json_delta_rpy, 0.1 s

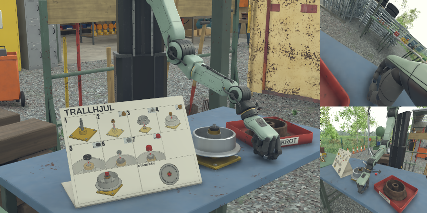R 646 291 3, 4 1 -100, 94 34 4, 5, tips 22 38 128, 24 72 130, 8 53 77, -14 51 68. Base. Camera 2029 -529 614, -93 27 -25, 28 96 0

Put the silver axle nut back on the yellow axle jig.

{"arm": {"position": {"x": -0.1, "y": -0.2, "z": 7.3}, "grip": 0.00, "thumb": {"thumb_x": 0.1, "thumb_y": 1.0, "thumb_z": -0.2}}}
